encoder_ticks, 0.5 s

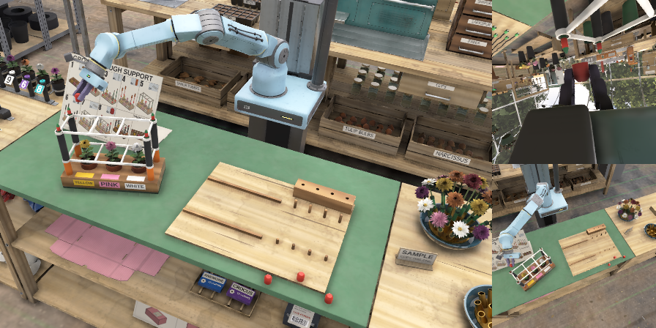R joints 16 58 -48 62 71 49 106, 713 -447 295, 69 -28 -66, 38 92 1, 21. Torso joints 572. Base. Camera 1703 525 1064, -73 -27 -63, -39 92 5
2235,2708,1500,2758,2857,2602,3256,21,572,0,0,2048

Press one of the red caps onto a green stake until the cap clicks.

2261,2717,1508,2746,2862,2608,3242,0,572,0,0,2048
